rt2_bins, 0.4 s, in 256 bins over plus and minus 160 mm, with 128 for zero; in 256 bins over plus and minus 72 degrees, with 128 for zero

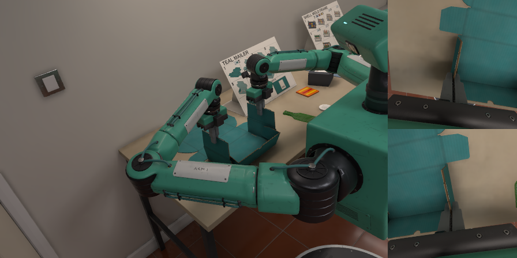R 535 -126 915, 1 -1 -100, 1 -100 1, 2. L 534 136 922, 0 3 -100, 1 -100 -3, 2. Base. Camera -179 680 1543, 71 -46 -53, -62 -77 -17

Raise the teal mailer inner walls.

0 128 122 126 128 128 128 254 128 133 127 128 128 128 254 128 128 128
